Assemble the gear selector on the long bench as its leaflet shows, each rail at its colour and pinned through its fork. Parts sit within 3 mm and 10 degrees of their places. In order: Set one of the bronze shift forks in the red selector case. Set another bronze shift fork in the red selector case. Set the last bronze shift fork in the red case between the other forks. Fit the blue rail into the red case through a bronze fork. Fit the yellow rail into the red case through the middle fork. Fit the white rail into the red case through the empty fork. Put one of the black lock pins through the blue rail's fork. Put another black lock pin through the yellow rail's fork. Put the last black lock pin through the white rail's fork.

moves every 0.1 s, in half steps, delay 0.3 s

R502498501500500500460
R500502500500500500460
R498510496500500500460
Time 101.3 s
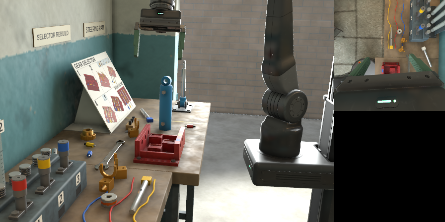C515 R494533511495591459400498507110e585473565

R490524489503494507500
R482540479509486513460
R478556472514476519478
R474564469519466526500
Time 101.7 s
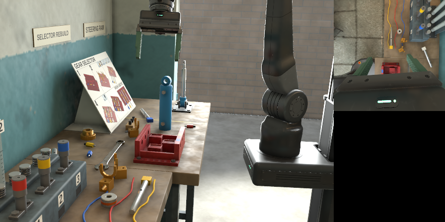C515 R493534510495591459400497506084e585473564

R473566468524460530500
R473566468527460529500
R473566468527460529500
R474566469529460528500
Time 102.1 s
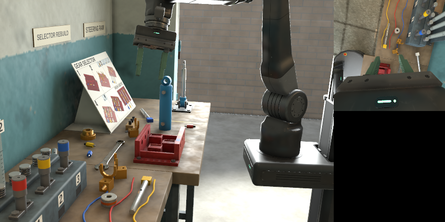C515 R488547503487594469403481483052e580475559

R473564468532460525500
R473566468531458522500
R473566468532458520500
R474566469535460520500
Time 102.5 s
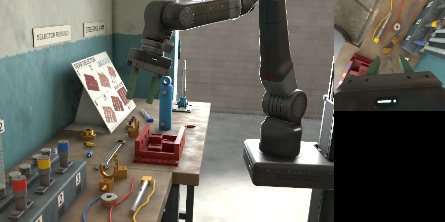C515 R481562496475595484419470449052e574479550

R473566471536462518500
R472568473535462515500
R472570473536462514500
R472572473536466511500
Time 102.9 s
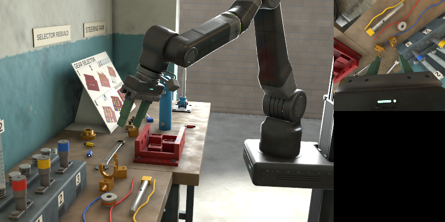C515 R475577488463593499444477420052e567485538

R477564480526476507500
R482552491511488505500
R488536500
R493522503
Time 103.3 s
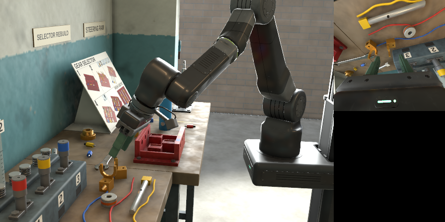C515 R468594482454588513469498405052e560496525

R497508501500500500500
hold
R503498502
hold
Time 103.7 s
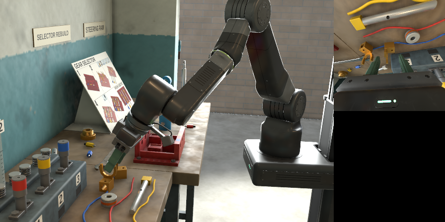C515 R466601481452587514473500404052e556501521

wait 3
R502496504
hold
hold
R502500501
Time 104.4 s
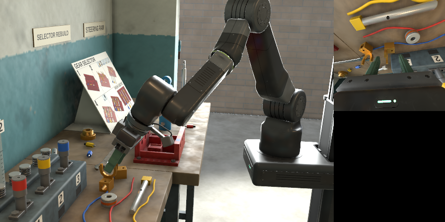C515 R466601481452587514473500404052e555501520

R499508502
R495518504
R489532502
R485544502499498502500
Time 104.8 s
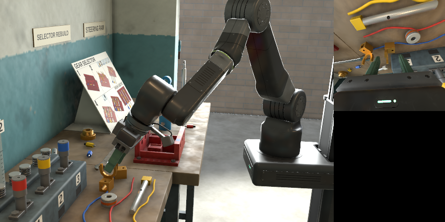C515 R466601482452587514473500404052e555501521

R485544502
R488534504
R492522505
R497514505
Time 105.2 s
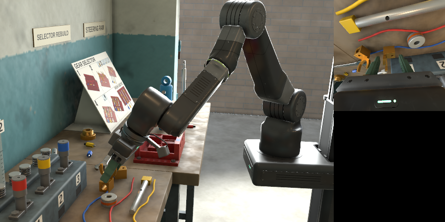C515 R463610482452587513473500404052e552505519

hold
R502500501
R502498501500500500460
R502498501500500500460
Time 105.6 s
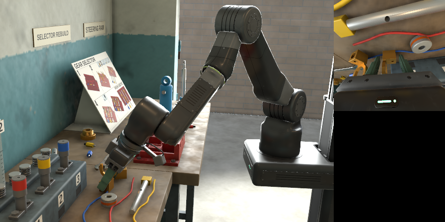C515 R461615482452587513473500404052e549509517

R502498501500500500460
hold
R502498501500500500467
hold
hold
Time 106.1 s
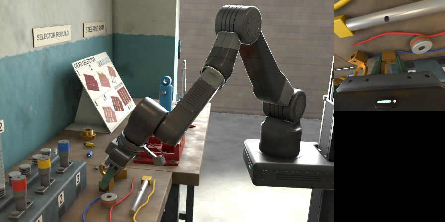C515 R461615482452587513473500404034e549509517

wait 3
R503490502
R503480502
R501466503
R502454504500496500500
R506438509500484500500
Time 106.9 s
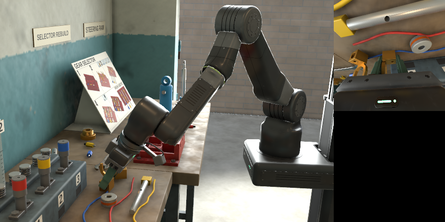C515 R461614482452587513473500404034e549509517

R511426516500470500500
R517424530500456500500
R523434538500448500500
R530448550499446502500
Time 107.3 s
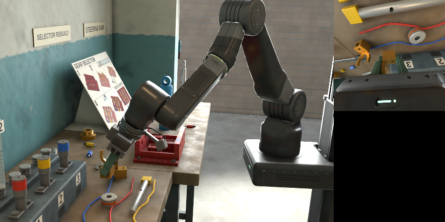C515 R462603483451587509482500402034e552503521

R535460560500444500500
R538472567500444500500
R540484568500444500500
R540494568503444499500
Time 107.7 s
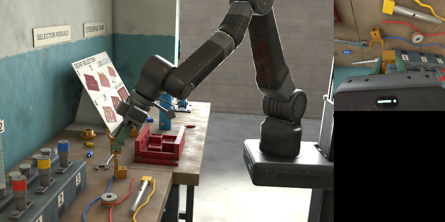C515 R467590493451587489521499402034e561490535

R540500568503444499500
R540506568501444498500
R540506568500442500500
R541508569500442500500
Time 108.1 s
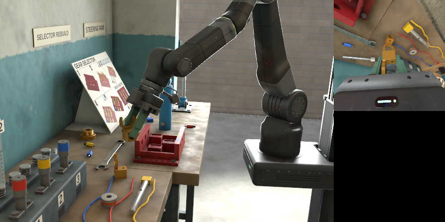C515 R475588507460587470560500420034e568481549

R543508570500442500500
R542510572500444500500
R540512571500446500500
R535512560501462498500
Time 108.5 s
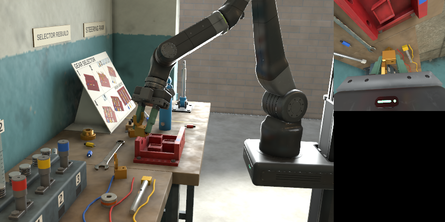C515 R484590522476586456588500452034e569479560

R529512547503482499500
R519514526502492501500
R508514510
hold
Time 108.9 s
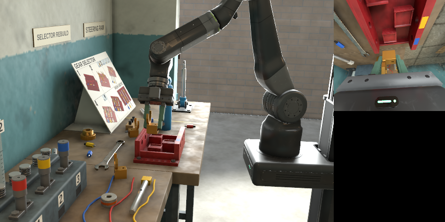C515 R491592536492586450598500483034e566479567

R502502501
R502498501
hold
R502498501
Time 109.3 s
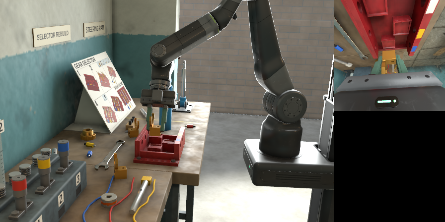C515 R493595539492587451599500485034e565479568

R503504499502500497500
R501510498507500493500
R501518498508500491500
R503526499506500490500
R502528501505500492500
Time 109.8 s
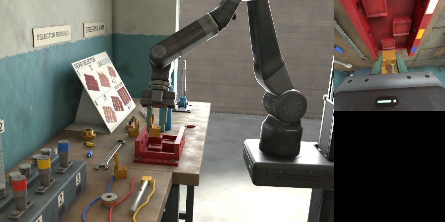C515 R493596538494587452599498485034e565479567

R502524501506500494500
R502516501505500496500
R502510501
R500506500
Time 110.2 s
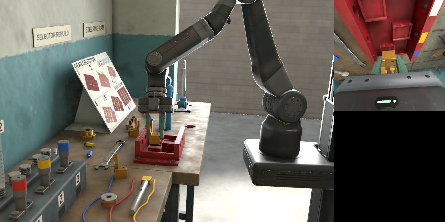C515 R493602538500590457598492485034e559482565

R498502499
R497500498495500504500
R500502500493502507500
R501502503491502513500
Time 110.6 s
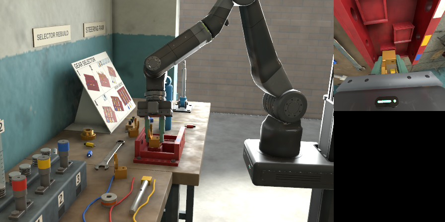C515 R493604538501591458598491484034e557483564

R502502504490500515500
R502500504494500510500
hold
hold
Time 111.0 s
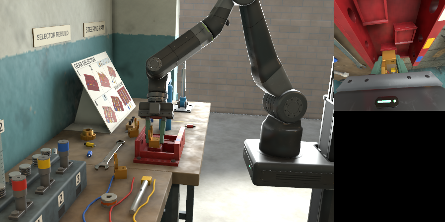C515 R493605538495588453599497484034e557483565

R502500501500500500510
hold
hold
hold
R502498501
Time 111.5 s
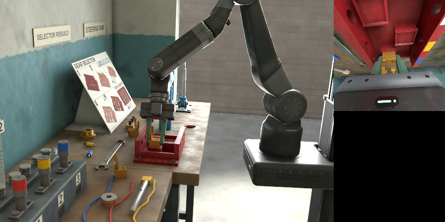C515 R493606538493587451599499485034e557483566

R502490504
R503482507
R506472509
R505464510
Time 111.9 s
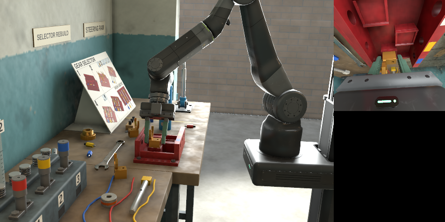C515 R493605538493587451599499484044e557483566

R499456502500502500500
R492454490501506498503
R484464469506524494500
R477476450512544489500
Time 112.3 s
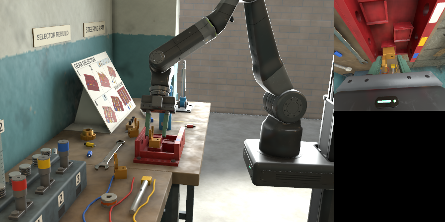C515 R493599540493587451599499484044e562481568

R475488439515554488500
R473494438513558491500
R474496441512560493500
R474498441509562494500
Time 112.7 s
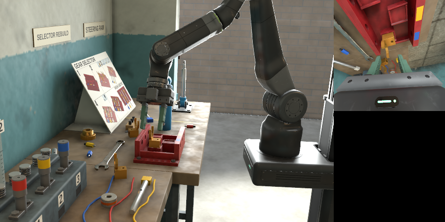C515 R489592532488591459592495462047e567479564

R474500441507562497500
R474504441506562502500
R474508441504562505500
R475512443501558506500
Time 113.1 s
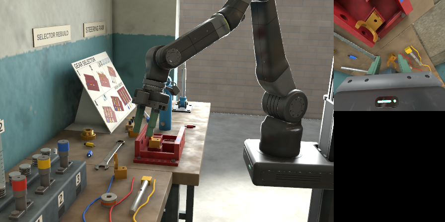C515 R482592518478594475565496425047e567480555

R478522457500542504500
R482530472501524503500
R490528486
R495518497
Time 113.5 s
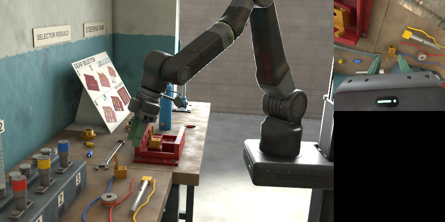C515 R477594505468594491528500404047e564484544

R499506502
hold
hold
R499510502
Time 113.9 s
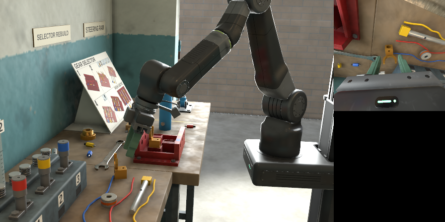C515 R474600502467594493521500402047e560489539

R494522501
R490536501498502499500
R488546500
R488548500
R490538501
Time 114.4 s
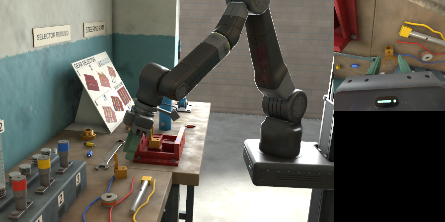C515 R473603502467594493521500402047e558490538

R494524501499500502500
R498516499
R500506500
hold
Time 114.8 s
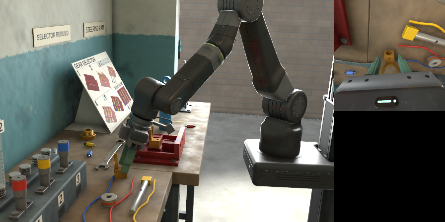C515 R470612502467594493520500402047e552495534

R503498502500500500460
R503498502500500500460
R502498501500500500460
R502498501500500500460
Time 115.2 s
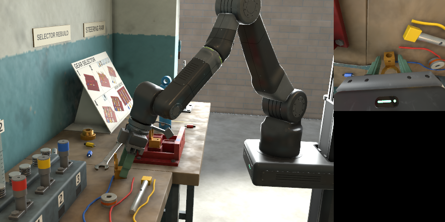C515 R470615502467594493520499402047e551496533

hold
hold
hold
hold
hold
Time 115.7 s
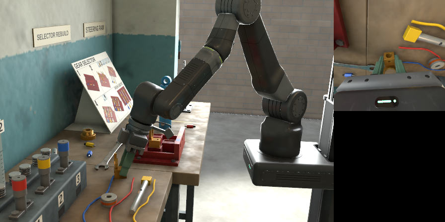C515 R470615502467594493520500402028e551496533

hold
R502490501
R502480501
R501464503
R503448507
R507424514500504500500
R511406528499510502500
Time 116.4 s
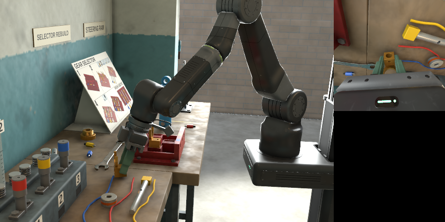C515 R470612502467594493520500402028e552496534

R520404553499514502500
R531414577500516500500
R537434597500516500500
R543452608500516500500
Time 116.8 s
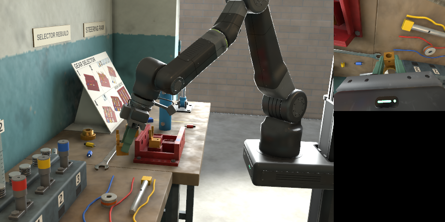C515 R472596506466594494515499401028e559489540

R544470613503518499500
R544484616503518499500
R545496619500516500500
R545506619500516500500
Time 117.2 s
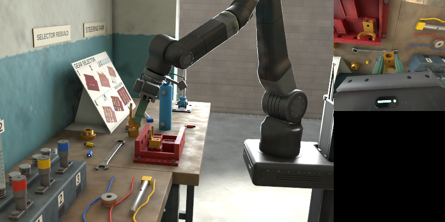C515 R480582528466594498503499400028e572479554

R544524613502516501500
R539540599502516501500
R527550565500510500500
R513550532500504500500
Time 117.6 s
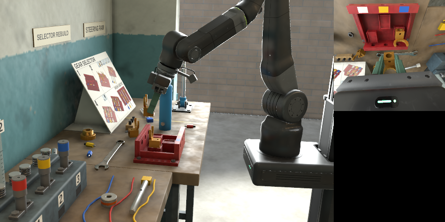C515 R489583553466594502490499400028e582474565

R504536512
R501520503
R503508499
hold
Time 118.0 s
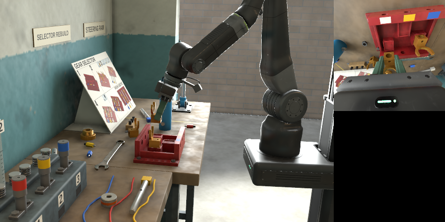C515 R494593566466594505484499401028e581474568

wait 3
R500498500
hold
hold
R500498500
hold
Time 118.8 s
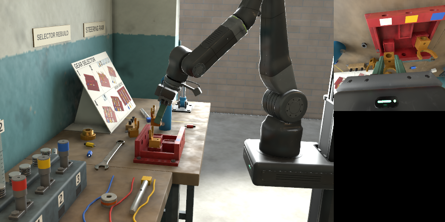C515 R494595565466594505484499401028e579475567

hold
R503504499497500498500
R503512499493500496500
R503520499493502493500
R502526501491500492500
R502526501490500494500
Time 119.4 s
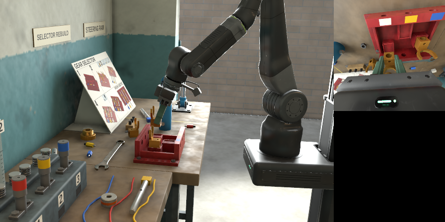C515 R494596565467594503484498401028e578475567

R502522501493500496500
R502516501497500498500
R501512503
R501506503
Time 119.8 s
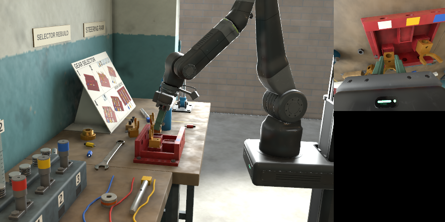C515 R494602565472596497483492402028e573476567

R500502504
R500500504505500503500
R501502503510500506500
R502504501512500510500
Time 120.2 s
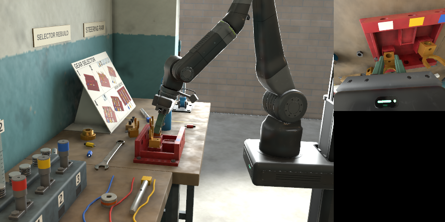C515 R494605566473596496484491402028e569477566

R503504499512500510500
R503502499508500505500
hold
R502500501
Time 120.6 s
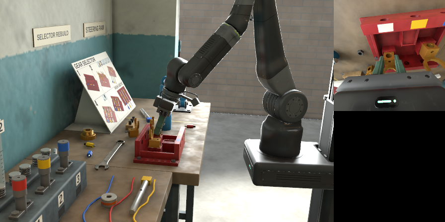C515 R494606565468595503484498401028e569478565

hold
R502500501500500500510
hold
hold
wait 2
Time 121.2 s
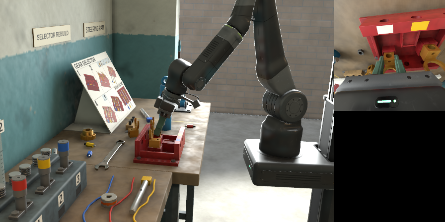C515 R494606565466594505484500401028e569478564

R503492499
R506482499
R507470500
R507460500500500500508
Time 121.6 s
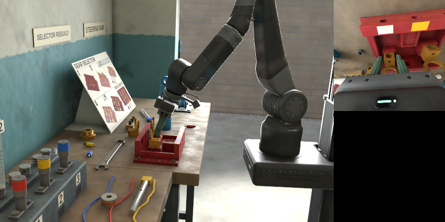C515 R494606565466594505484500401038e569478564

R504446505502496494500
R494434513504492486500
R471438527507484474500
R448448540509478460500
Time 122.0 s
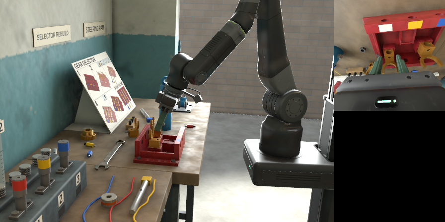C515 R495600565466594505484500401038e575476566

R431466548507474455500
R425480554507472455500
R424496556505472456500
R428508554502474456500
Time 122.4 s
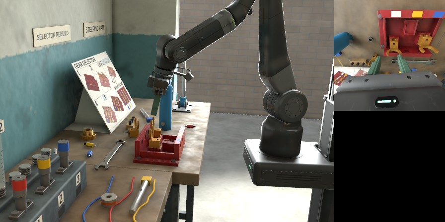C515 R489587571484599507496506400046e574476568

R439532551499474457500
R455554545500476460500
R479560529500486474500
R499550513500494488500
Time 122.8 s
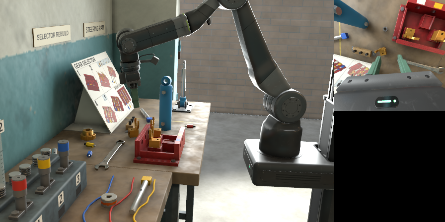C515 R472585582517598510519506402046e547489570

R507532504
R504520500
R503510499
hold
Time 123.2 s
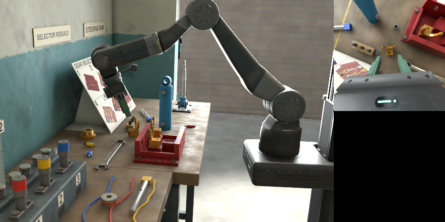C515 R466597589536593512532500405046e529504571

hold
R502498501
R502500501
R503508502
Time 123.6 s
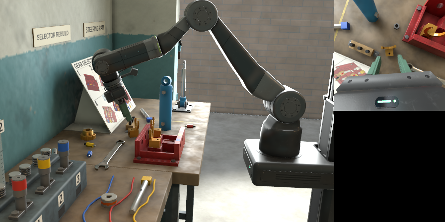C515 R467600589536593512532500405046e528505571

R508520503
R514536504
R516548505
R516546505
R514538504
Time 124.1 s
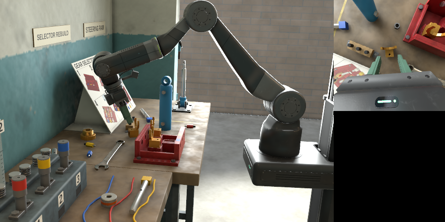C515 R468603590536593512532500405046e528505571

R511526502
R506516502
hold
hold
